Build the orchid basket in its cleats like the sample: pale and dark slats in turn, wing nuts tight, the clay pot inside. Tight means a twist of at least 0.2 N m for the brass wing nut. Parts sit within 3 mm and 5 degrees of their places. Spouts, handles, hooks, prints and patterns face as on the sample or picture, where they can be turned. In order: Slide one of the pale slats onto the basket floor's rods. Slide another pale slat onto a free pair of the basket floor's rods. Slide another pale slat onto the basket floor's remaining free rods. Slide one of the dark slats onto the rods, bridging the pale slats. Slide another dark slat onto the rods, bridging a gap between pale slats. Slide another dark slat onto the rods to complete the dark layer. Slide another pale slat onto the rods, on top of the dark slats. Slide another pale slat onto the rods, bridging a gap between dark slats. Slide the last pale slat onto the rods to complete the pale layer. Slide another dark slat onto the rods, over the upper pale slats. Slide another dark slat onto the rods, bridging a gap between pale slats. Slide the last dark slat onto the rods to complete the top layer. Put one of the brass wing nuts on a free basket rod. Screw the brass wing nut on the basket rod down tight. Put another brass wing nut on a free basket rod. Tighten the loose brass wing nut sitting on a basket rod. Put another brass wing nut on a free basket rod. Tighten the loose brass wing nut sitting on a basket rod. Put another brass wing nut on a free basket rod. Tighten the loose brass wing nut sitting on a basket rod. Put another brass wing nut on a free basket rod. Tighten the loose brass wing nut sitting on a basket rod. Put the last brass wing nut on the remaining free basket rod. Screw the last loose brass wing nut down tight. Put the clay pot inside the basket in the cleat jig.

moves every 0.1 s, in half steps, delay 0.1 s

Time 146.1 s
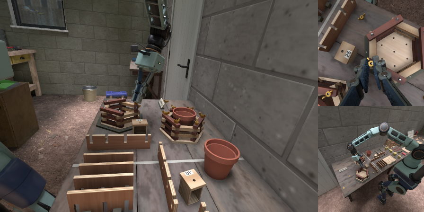C522 R481553400475591467421500561011e478447348

R500510500
R500508500
R500506500
hold
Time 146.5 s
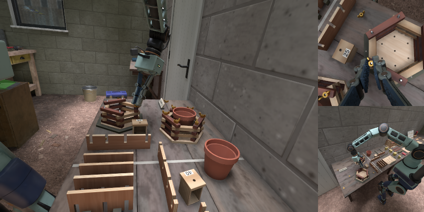C522 R481555400476591467420500560011e478448348

hold
hold
R500502500
R500504500500500500530
hold
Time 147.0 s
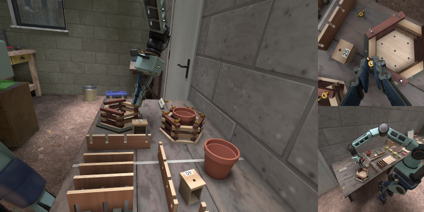C522 R481556400476591468420500560011e478448348

hold
hold
hold
hold
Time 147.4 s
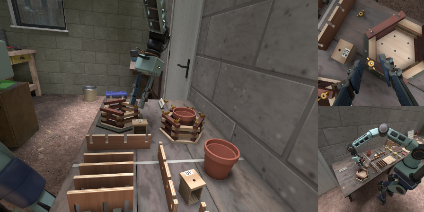C522 R481556400476591468420500560041e478448348

R500500500503500499500
R501500498510500495500
R499500497518500485500
R498500496529502476500
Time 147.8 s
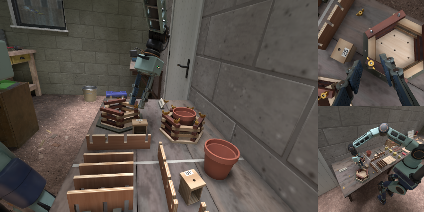C522 R481556400477593470420500560041e478446346

R496502495537500471500
R496502495535500474500
R495502497528500482466
R497502501515500491500
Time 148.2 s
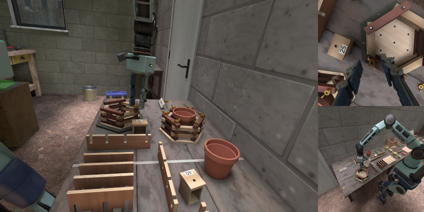C522 R480557399496600493421501561041e477430336

R500500500
hold
hold
hold
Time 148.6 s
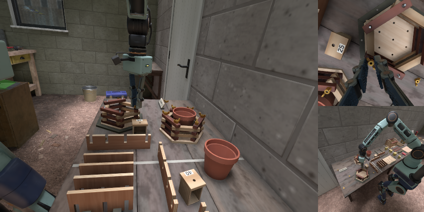C522 R480557399500600500421500561011e476426334

hold
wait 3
R500502500
R500502500500504500500
R500504500500524500500e502502501
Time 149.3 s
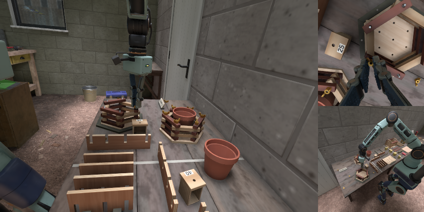C522 R480557399500600500421500561011e476426335

R500504500500548500500
R500504500500574500500
R500504500500596500500
R500504500502604501500
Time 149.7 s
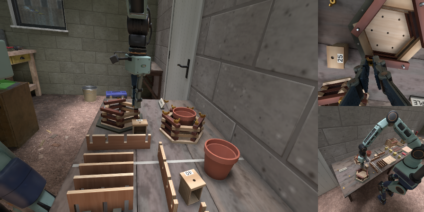C522 R480557399500600500453500588011e474425336

R500504500500606500500
R500504500500608500500
R500504500500606500500
R500504500500608500500
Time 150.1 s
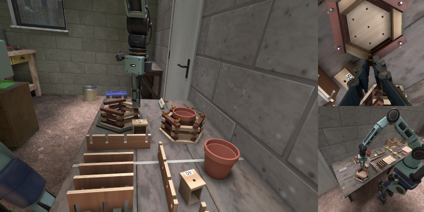C522 R480557399500600500529500596011e469421341

R500504500500608500500
R500504500500606500500
R500502500500606500500
R500502500500606500500
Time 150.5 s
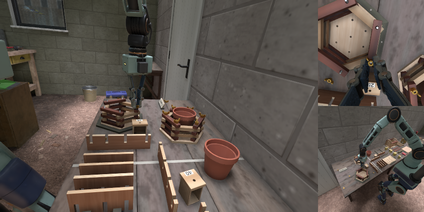C522 R481557399500600500593499538011e461417348

R500502500500606500500
R500502500500606500500
R500502500500606500500
R500502500500604500500
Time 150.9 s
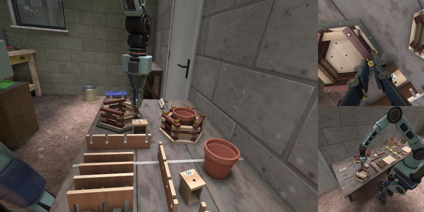C522 R481557399501600500592500461011e454415354

R500502500500606500500
R500502500500606500500
R500502500500606500500
R500502500500604500500
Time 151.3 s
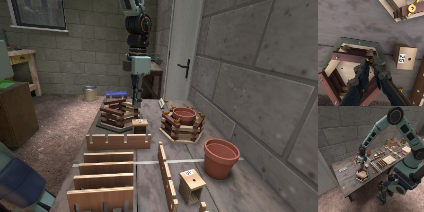C522 R481557399501600500545500411011e449415358

R500502500500604500500
R500502500500604500500
R500502500500606500500
R500502500500604500500
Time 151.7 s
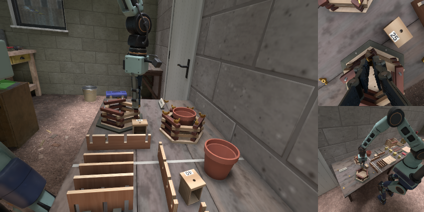C522 R481556399501600500469501405011e443415363

R500502500500604500500
R500502500500604500500
R500502500500606500500
R498502499500604500500
